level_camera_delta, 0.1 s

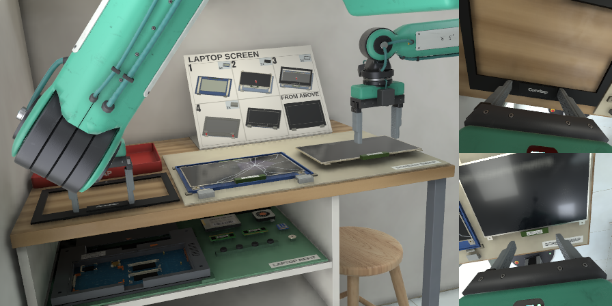R 326 268 1056, 1 100 1, 97 -1 25, 85. L -276 323 879, 0 100 0, 97 0 25, 97. Base. Camera 342, -2 26 96, 100 7 0

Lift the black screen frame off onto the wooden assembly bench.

R500500500 L504483501500500500500 B500500500
